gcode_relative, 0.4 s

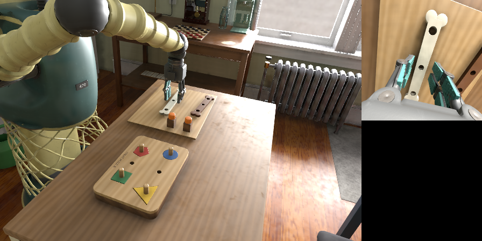R 501 235 40, 0 0 -100, 98 22 0, 46. Camera 1048 -632 597, -42 72 -55, 84 54 6

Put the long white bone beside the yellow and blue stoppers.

G91 G1 X-0.4 Y-0.3 Z-8.5
